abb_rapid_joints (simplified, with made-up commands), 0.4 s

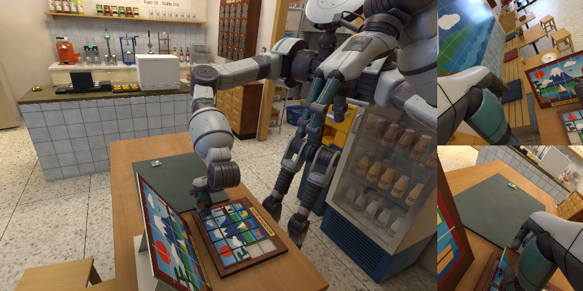R joints 97 12 -113 76 -95 102 -6, 679 -44 47, 0 -1 -100, -30 -95 1, 23, tips 24 28 134, 25 86 135, 9 56 79. L joints 85 55 -38 114 65 -103 42, 648 304 506, 0 1 -100, -100 0 0, 119, tips 22 14 152, 30 -130 154, 6 -130 154. Torso joints 544. Base. Camera 1091 474 666, -60 -65 -47, -75 66 5
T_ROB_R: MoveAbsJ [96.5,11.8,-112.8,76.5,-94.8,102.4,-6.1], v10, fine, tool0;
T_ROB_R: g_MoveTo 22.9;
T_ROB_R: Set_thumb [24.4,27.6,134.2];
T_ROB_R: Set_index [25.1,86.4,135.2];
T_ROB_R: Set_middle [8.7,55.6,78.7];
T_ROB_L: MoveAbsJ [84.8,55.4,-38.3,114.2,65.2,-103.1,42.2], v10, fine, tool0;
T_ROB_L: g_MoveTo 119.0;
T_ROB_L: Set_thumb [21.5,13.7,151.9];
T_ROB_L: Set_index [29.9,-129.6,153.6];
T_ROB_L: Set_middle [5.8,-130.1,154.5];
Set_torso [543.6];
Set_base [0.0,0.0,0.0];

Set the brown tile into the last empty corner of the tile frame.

T_ROB_R: MoveAbsJ [92.1,4.0,-106.2,63.7,-80.4,105.9,18.7], v300, fine, tool0;
T_ROB_R: g_MoveTo 7.8;
T_ROB_R: Set_thumb [25.3,41.0,129.6];
T_ROB_R: Set_index [27.1,74.0,130.3];
T_ROB_R: Set_middle [8.7,54.8,79.3];
T_ROB_L: MoveAbsJ [84.8,55.6,-38.1,114.3,65.3,-103.0,42.2], v10, fine, tool0;
Set_base [0.1,0.0,0.0];
